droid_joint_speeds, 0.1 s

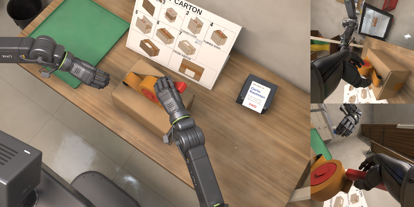R joints 54 53 -55 117 -98 17 141, 540 -56 273, 66 49 -57, 1 76 65, 32, tips 13 15 104, 20 61 105, 3 60 105, -10 61 102, -23 64 91. L joints 100 73 -97 128 -68 38 116, 443 145 248, 52 -21 -83, 18 97 -14, 42, tips 13 -12 104, 18 -67 105, 3 -67 106, -11 -67 102, -23 -69 92. Torso joints 707. Base. Camera 192 -275 1182, 29 21 -93, 59 -81 0

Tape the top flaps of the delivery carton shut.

[0.34, -0.26, 0.40, -0.96, 1.71, 1.63, -0.70, 0.61, 0.000, 0.000, 0.000, 0.000, 0.000, 0.000, 0.000, 0.000, 0.000, 0.000, 0.000, 0.000, 0.000, 0.000, 0.000, 0.41, -0.88, -0.10, -0.08, -0.74, 0.71, 1.02, 0.48, 0.000, 0.000, 0.000, 0.000, 0.000, 0.000, 0.000, 0.000, 0.000, 0.000, 0.000, 0.000, 0.000, 0.000, 0.000, 0.000, 0.000, 0.000, 0.00]
